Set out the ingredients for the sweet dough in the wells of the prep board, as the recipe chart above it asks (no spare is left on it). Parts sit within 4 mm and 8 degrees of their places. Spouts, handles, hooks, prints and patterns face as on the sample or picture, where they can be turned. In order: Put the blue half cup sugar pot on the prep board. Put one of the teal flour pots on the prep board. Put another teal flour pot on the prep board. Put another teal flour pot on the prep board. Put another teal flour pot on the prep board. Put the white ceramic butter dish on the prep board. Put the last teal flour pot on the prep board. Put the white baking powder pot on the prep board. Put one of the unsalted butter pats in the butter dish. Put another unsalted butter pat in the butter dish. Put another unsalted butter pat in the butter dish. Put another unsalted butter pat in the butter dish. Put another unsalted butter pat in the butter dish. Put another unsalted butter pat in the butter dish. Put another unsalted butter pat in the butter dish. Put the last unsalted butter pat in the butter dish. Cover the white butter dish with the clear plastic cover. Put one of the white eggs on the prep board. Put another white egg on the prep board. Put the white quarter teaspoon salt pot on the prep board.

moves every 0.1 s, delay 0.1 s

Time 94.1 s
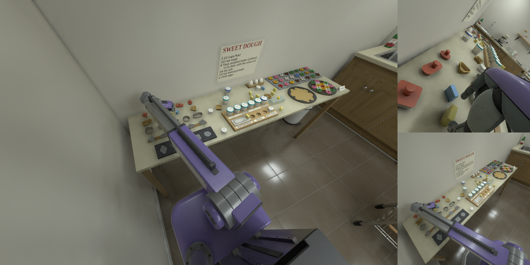C553 R443688444515599505593484534023t515515622i516572623m506536586r492531578l482532570e426639409

R501512500t500506500i500497500
R501508499t500507500i500496500
Rt500504500
Rt500502499
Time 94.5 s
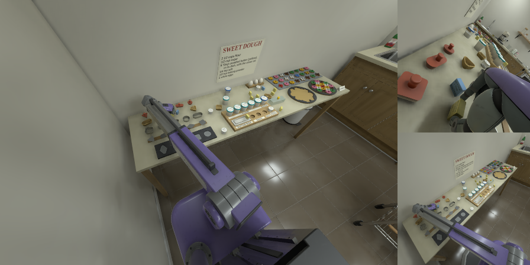C553 R443694444514599505593485533015t515522622i516568623m506536586r492531578l482532570e426644409

Rt500505498i500493499m500499498r500499497l500500499
Rt500507498i500491499m501498496r500499496l501499496
Rt500509498i501491498m501498496r500499496
R502497500i501492499m500498496r500499496l502499496
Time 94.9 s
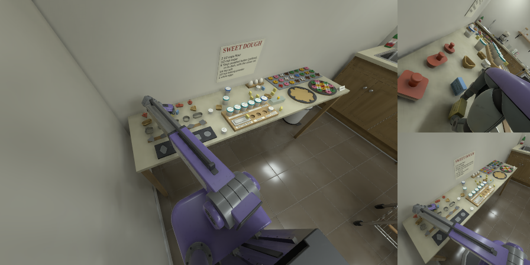C553 R443694444514599505593485533012t515523622i515567623m506535584r492531576l482532568e426645409

R502491500m500498496r500499496l501499496
R502481499500499500500t501509498m500499496r500499496l501499496
R504467499500496500500m500499496r500499496l501500496
R510457498500493501500m500499496r500499496
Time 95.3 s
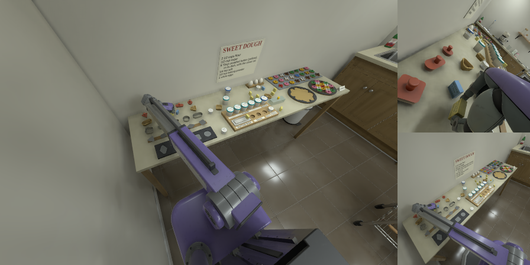C553 R444688444514599505592485535011t515523622i515566623m507533578r492529571l483530562e427639408

R526453497500489501500m500499496r500499496l501500498
R542458496499486502500
R555470495499483502500
R562481494499482502500m500501498r499500497l500501499
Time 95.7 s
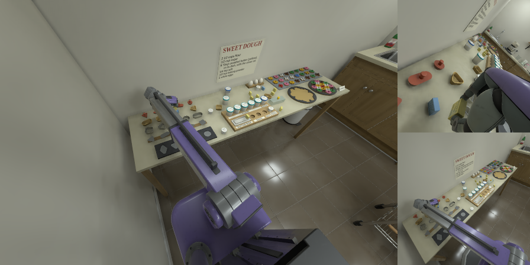C553 R455673443511599506586487549011t515523622i515566623m507532575r492528568l484530560e438627403

R566490493499481502500
R567495493499481502500
R566499494499480502500
R566500494499479501500
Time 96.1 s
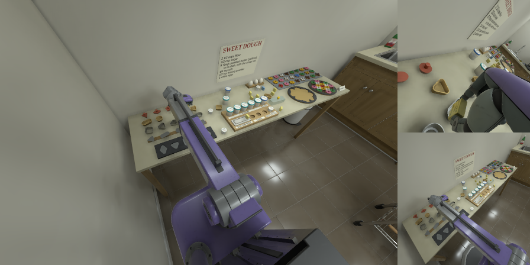C553 R483670441506600507568491572011t515523622i515566623m507533573r492529566l483531558e474621392

R567500493498478501500r500501498
R567499493498478501500
R566499494498478501500
R567499494498478501500
